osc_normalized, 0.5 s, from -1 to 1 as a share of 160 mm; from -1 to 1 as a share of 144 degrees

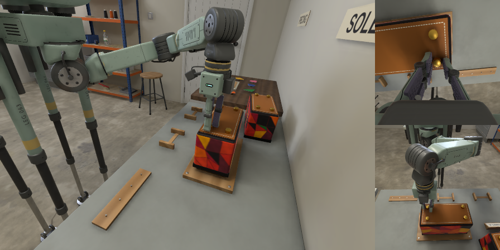R 745 -36 966, 0 0 -100, -19 -98 0, 23. Base. Camera 804 -490 1209, -23 84 -49, 95 30 6

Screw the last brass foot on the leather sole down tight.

[-0.021, -0.002, 0.125, 0.000, 0.000, 0.000, 0.25, 0.000, 0.000, 0.000]
